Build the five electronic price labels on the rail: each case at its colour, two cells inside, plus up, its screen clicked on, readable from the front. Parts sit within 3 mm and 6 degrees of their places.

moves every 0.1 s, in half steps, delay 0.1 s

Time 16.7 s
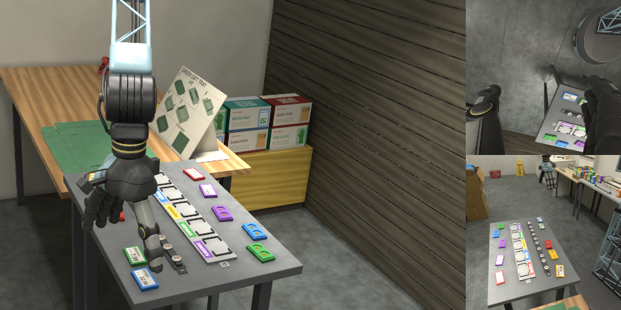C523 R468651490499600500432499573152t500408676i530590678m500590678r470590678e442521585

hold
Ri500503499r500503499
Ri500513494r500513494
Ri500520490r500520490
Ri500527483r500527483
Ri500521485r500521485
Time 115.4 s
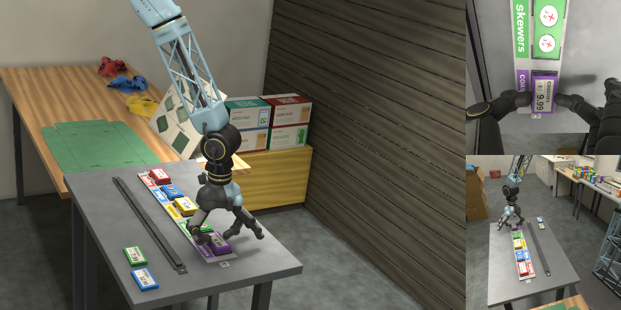C523 R514705583505600502588495547034t500470658i530612667m500528660r470612667e445542597

R502492500497500504500
R502486500497500507500t500498500m500502500
R502488502497500506500i500507495r500506496
R500492500t500503500i500514489m500498500r500513490
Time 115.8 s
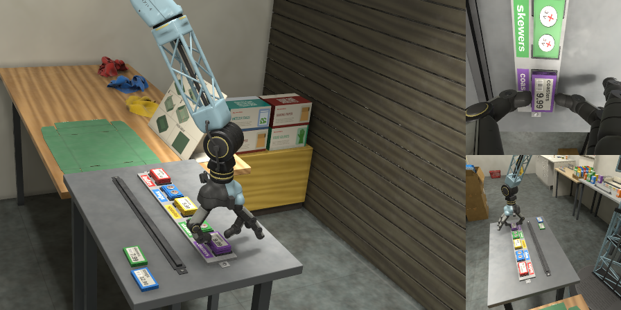C523 R514704583502600501588498547037t500469658i530611668m500529660r470611667e445542599

R500494500t500507500m500494500
Rt500510500m500491500
R502500502t500511500m500490500
R502502500t500509500m500489500
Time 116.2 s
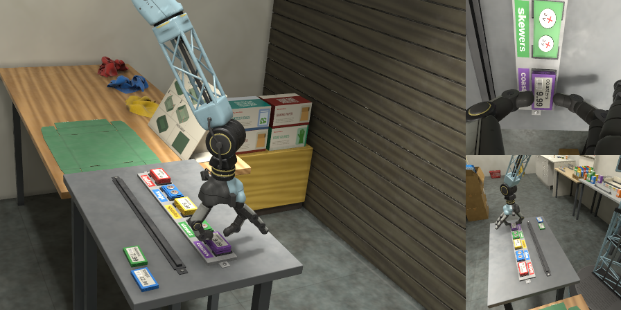C523 R514703584501600500588499547028t500474658i530624658m500525660r470623658e445541600

R502504500t500507500m500495500
R500506500t500500499m500495500
R498510500t500501500
R498512500t500502500
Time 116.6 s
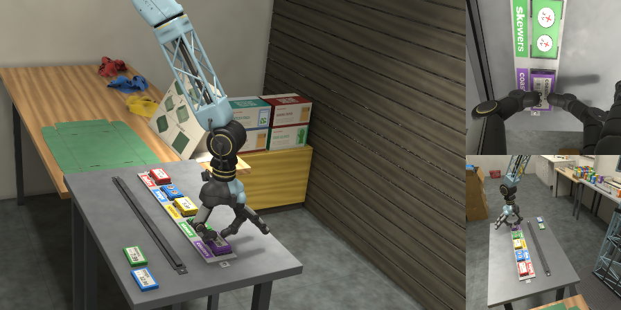C523 R514703584501600500588499547010t500482658i530624657m500516660r470624657e445542600

R498516500t500500499i500498502m500499499r500499501
R498524502i500496503m500499499r500497503
R496534501t500499501i500495504m500499500r500496504
R494540501i500496503r500496504
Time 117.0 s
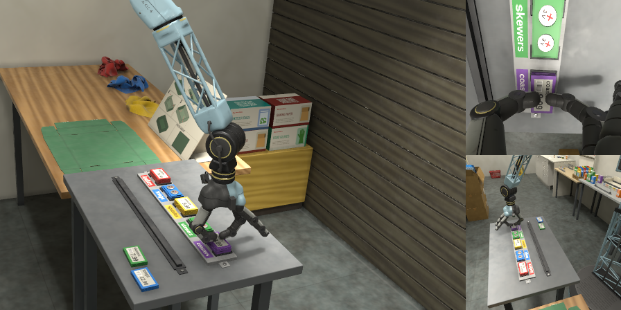C523 R514705584502600500588498547008t500482655i530623659m500514658r470623658e445544600

R494538501i500498502r500498502
R496538501
hold
hold
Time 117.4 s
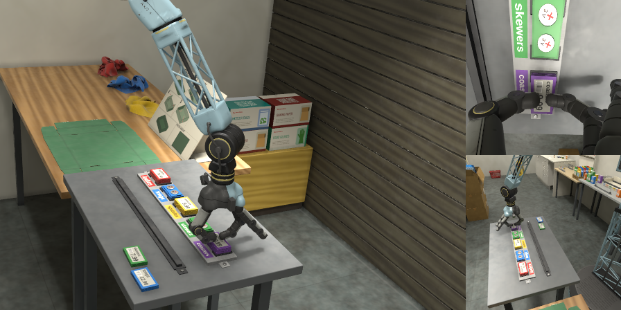C523 R514706584502600500588498547008t500482654i530619662m500514656r470620661e445545600

R498522500m500499503r500501499
R500508500t500497504i500501499m500503503r500502498
R500498500t500492504i500504496m500509504r500503497
R500488500t500488504i500506495m500513503r500505496
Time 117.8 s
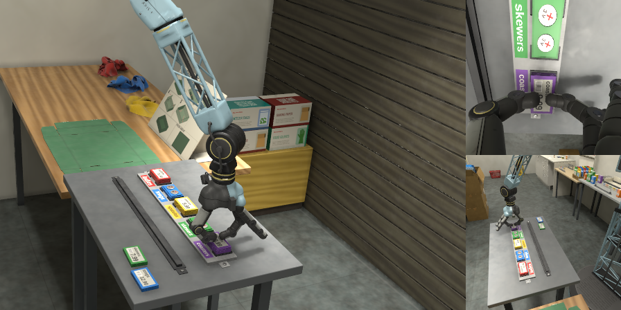C523 R514705584501600500588499547008t500482655i530619662m500514657r470619662e445544600

R500480500t500488504m500513502
R496476499t500493501r500505496e498480508
R469484490500502500500t500497500m500503500
R441494480t500501499m500498500
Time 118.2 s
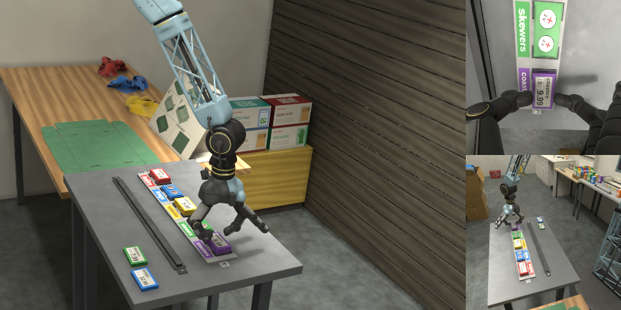C523 R513702583501600500588499547033t500471658i530625657m500527660r470624657e445541601

R414500471500504498500t500498500m500501500r500501499
R401500465t500496500m500504500
R395500465502502498500
R395500465502502498500
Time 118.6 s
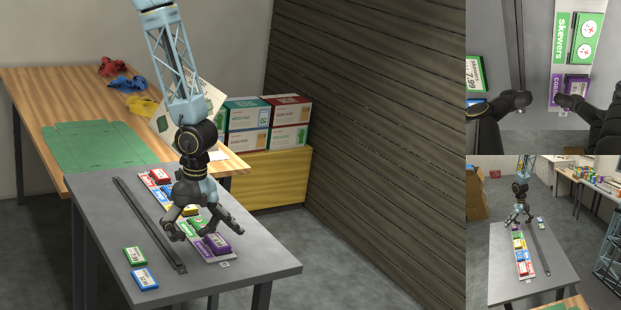C523 R497701578503600500589497545035t500470658i530625657m500528660r470623658e444530595

R393500463502504500500
R397502464
R408510470500502500500
R427518476500502498500
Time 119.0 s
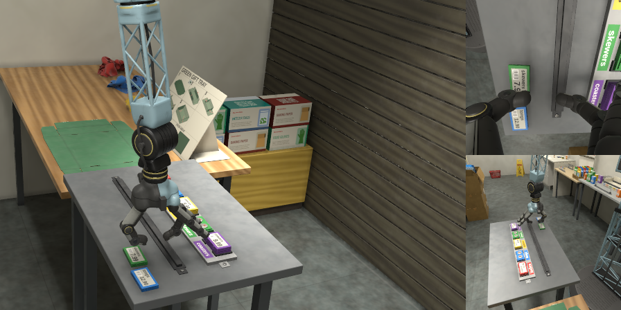C523 R474701570504600502590495543041t500467658i530625657m500531660r470623658e441521578

R454524485
R479524492
R494514499
hold
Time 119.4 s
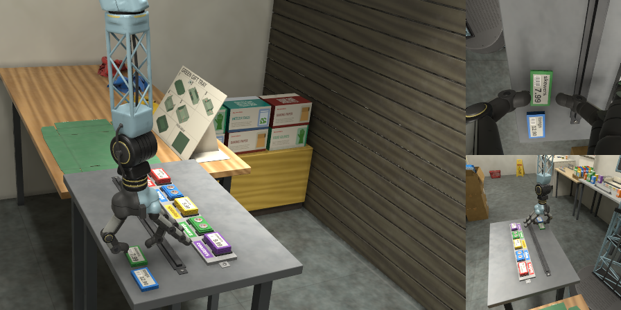C523 R464706567505600502590494542041t500467658i530625657m500531660r470623658e440523568

R500500500
hold
R500502502
R496506501
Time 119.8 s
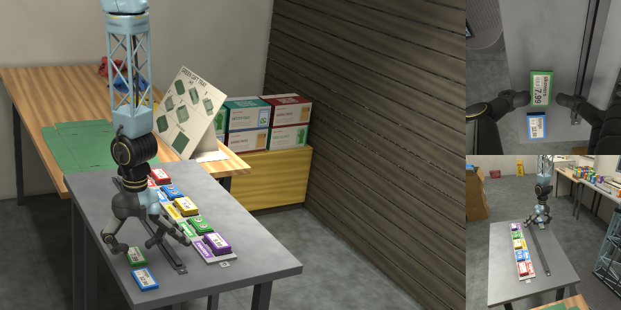C523 R464706567505600502590495542041t500467658i530625657m500531660r470623658e440523568

R492510500
R492512498500498500500
R496510499
R500510500
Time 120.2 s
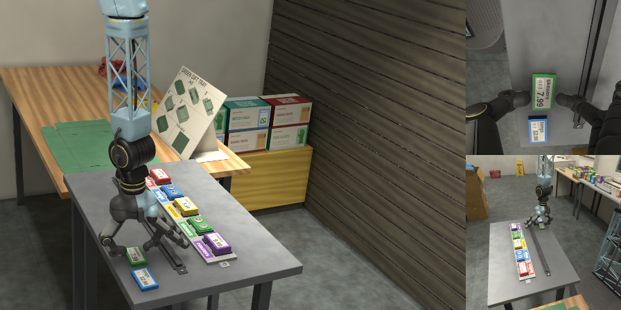C523 R462709567505600502590495543041t500467658i530625657m500531660r470623658e441525567

R502510500t500504500m500498500
R500508500t500507500m500495500
R500506500m500495500
Rm500495500
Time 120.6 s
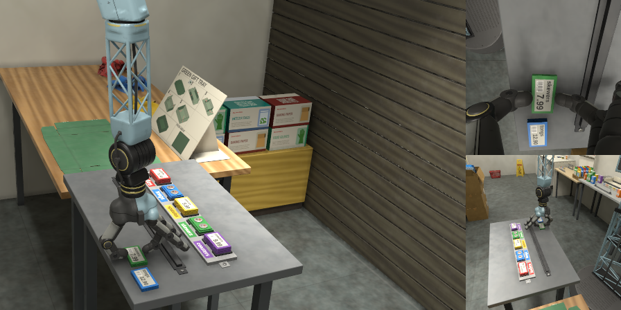C523 R462710567505600502590495543034t500471658i530625657m500528660r470623658e441527567

Rt500499499i500499501m500498499r500501499
Rt500500499i500496503m500496498r500498501
R500502500i500495504r500497503
R500492500i500494505m500497499r500497502
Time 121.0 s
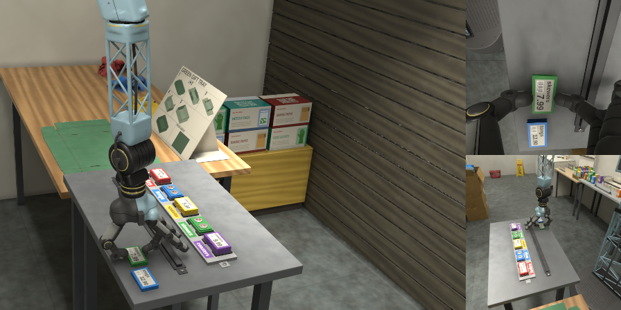C523 R463711567505600502590495543034t500470657i530622659m500528660r470620661e441527567

R502482502i500492506r500499501
R510464510i500492506r500498501
R520452522r500496503
R541460542500498500500
